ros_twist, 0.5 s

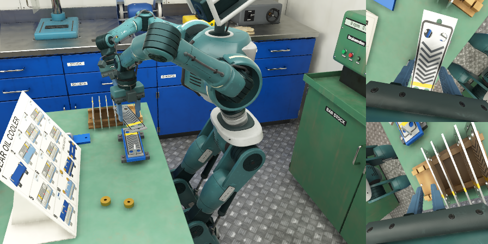R 379 -203 121, -22 28 -93, 93 -22 -28, 18. L 374 43 132, 1 0 -100, -96 -26 -1, 55. Base. Camera 457 1102 750, -22 -82 -52, -97 25 2

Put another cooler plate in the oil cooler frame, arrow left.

right_twist: {linear: {x: 0.016, y: -0.046, z: -0.056}, angular: {x: -0.45, y: -0.45, z: 0.46}}
right_gripper: {position: 0.018}
left_twist: {linear: {x: -0.009, y: 0.023, z: -0.066}, angular: {x: 0.00, y: 0.00, z: -0.49}}
left_gripper: {position: 0.049}
cmd_vel: {linear: {x: 0.000, y: 0.000}, angular: {z: 0.000}}
